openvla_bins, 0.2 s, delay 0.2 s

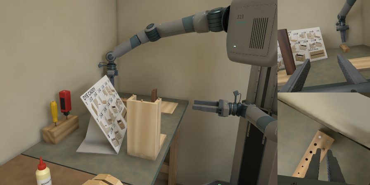R -196 -9 1554, 0 96 29, 1 -29 96, 17. L 311 66 1141, -94 -10 33, 34 -28 90, 76. Base. Camera 538, 0 -95 -30

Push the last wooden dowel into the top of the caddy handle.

128 128 127 128 128 128 34 128 128 128 128 128 128 151 128 128 128
